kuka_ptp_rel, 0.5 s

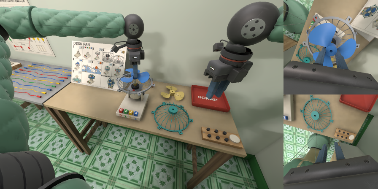R joints 132 41 -112 132 -63 76 47, 517 -94 247, 0 0 -100, 57 -82 0, 25. L joints 120 58 -109 124 106 -86 -2, 618 250 205, 0 -1 -100, 91 42 0, 32. Torso joints 521. Camera 140 32 509, 71 27 -65, 36 -93 0

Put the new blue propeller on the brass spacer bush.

R: PTP_REL {A1 -0.09, A2 -0.05, A3 -0.06, A4 -0.08, A5 -0.06, A6 -0.03, A7 -0.04}
L: PTP_REL {A1 -0.88, A2 -0.15, A3 -2.05, A4 0.54, A5 -1.93, A6 2.07, A7 0.29}
L: GRIP(0.0)
